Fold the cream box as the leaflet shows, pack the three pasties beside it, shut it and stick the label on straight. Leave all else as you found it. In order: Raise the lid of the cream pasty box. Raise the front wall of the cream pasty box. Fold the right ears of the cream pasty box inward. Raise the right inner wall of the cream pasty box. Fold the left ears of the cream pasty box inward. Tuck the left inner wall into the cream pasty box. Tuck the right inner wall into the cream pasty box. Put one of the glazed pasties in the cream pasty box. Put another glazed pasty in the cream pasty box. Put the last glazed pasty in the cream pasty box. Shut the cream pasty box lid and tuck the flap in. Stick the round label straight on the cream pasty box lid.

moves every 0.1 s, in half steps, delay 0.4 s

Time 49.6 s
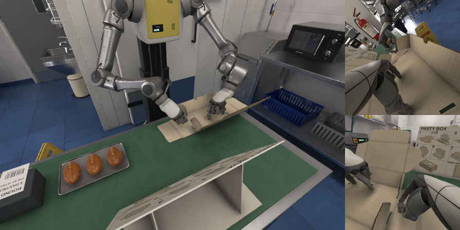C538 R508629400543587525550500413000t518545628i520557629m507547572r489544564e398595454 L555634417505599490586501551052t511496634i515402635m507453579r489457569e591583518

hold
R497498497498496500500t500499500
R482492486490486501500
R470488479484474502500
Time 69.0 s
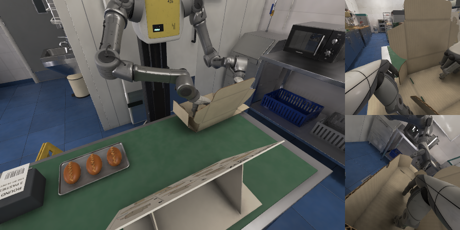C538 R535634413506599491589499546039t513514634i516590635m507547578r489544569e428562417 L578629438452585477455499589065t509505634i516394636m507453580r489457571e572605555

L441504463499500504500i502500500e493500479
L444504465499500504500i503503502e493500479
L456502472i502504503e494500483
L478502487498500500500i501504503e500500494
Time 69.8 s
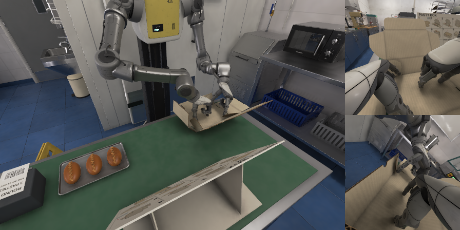C538 R535634413506599491589499546039t513514634i516591635m507547578r489544569e428562417 L556631427452582470446500584068t510504634i517388634m507453580r489457571e556610549

hold
Lt500502499i499500500
hold
L502502500
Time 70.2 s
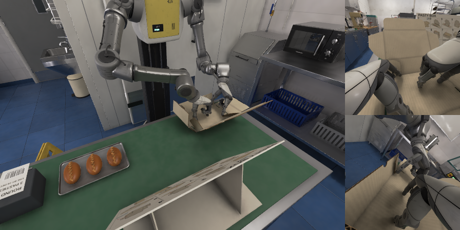C538 R535634413506599491589499546039t513514634i516591635m507547578r489544569e428562417 L556631427452582469446500584065t510504634i517393636m507453580r489457571e556610549

hold
L501502498
Li499499499
Li499498499
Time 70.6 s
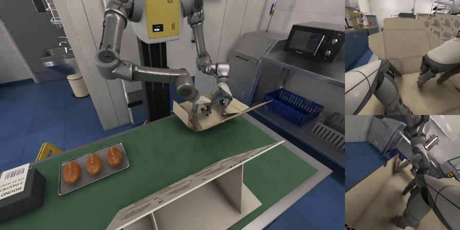C538 R535634413506599491589499546039t513514634i516591635m507547578r489544569e428562417 L556631427452582469446500584066t509505633i516394636m507453580r489457571e556610549

L507500502t501497500i500500499
L540496521503502497500t501493501i500504500
L577492542504506493500t501490500i500507500
L596488552506508490500t502490499i500509500
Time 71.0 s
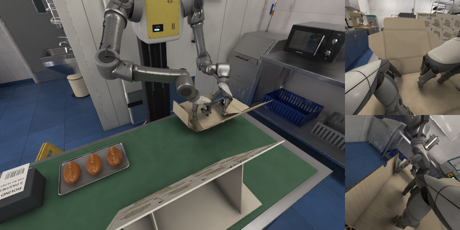C538 R535634413506599491589499546039t513514634i516591635m507547578r489544569e428562417 L557631427452582469446500584066t509506633i516394636m507453580r489457571e556610549

L596488552504510491500t502490496i500510497
L581486543501516487500t502490493i500510494
L565486537498522484500t502490491i500510491
L551486530497528480500t502490492i500510491
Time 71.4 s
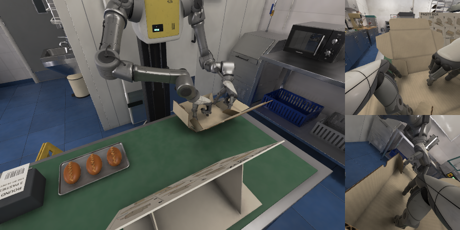C538 R535634413506599491589499546039t513514634i516591635m507547578r489544569e428562417 L567630432454584472448500586055t511497634i516400635m507453580r489457571e562609552

L544484526495532481500t502491495i501510494
L539484525493534481500t500496501i501505500
L539484523493534481500t501485498i503515496m500500497r500500497
L535488522491532482500t499505501i500501500m500500501r500500501
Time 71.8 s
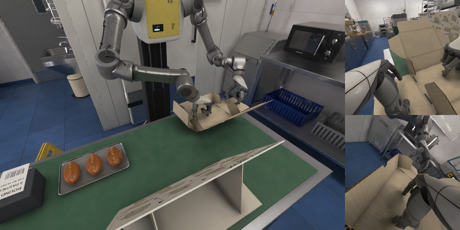C538 R535634413506599491589499546039t513514634i516590635m507547578r489544569e428562417 L583628441460589477459505591034t514483625i516414627m507453580r489457571e578602560

L532492521487532483500t499504498i499498499m500500501r500500501
L525500518482530486500t499506499
L522506515478528487500t500499499
L520512513477528489500t500493499i501506498m500500499r500500499
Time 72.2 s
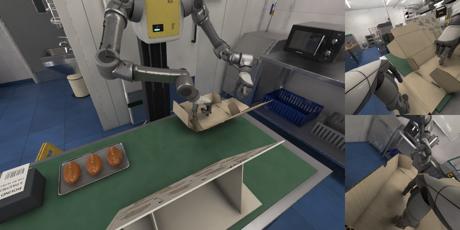C538 R535634413506599491589499546039t513514634i516590635m507547578r489544569e428562417 L591625447468593482483513598015t516472623i518428623m507453578r489457570e592593566

L518512512475526490500t501485497i503516495m500500497r500500497
L517516510471524493500t500498500i500501500m500500501r501500500
L515520509469524493500t499504501i499493502m500500501r500500501e504494507
L514522507469524493500m500500502e489512497
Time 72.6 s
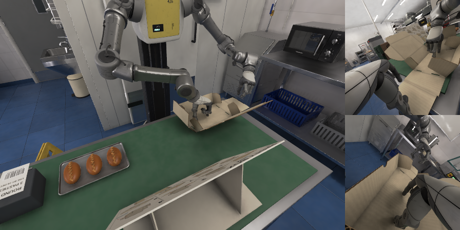C538 R535634413506599491589499546039t513514634i516590635m507547578r489544569e428562417 L597625450474593475506527596024t515478622i517422623m507453580r489457571e600585572

L514522507469524493500e476530488
L512522505467526494500
L512520505470524495500t500501500
L507512502481516497500
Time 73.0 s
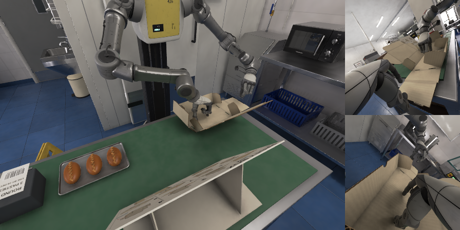C538 R535634413506599491589499546039t513514634i516590635m507547578r489544569e428562417 L600628452474588461524545586019t516474622i517425623m507453580r489457571e603581575

hold
hold
hold
hold
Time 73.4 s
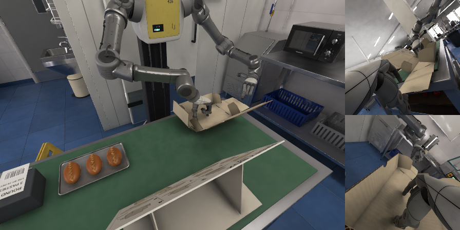C538 R535634413506599491589499546039t513514634i516590635m507547578r489544569e428562417 L603632453470580448539561569022t515476622i517422623m507453580r489457571e597587572

hold
L497500497
L495498497
hold
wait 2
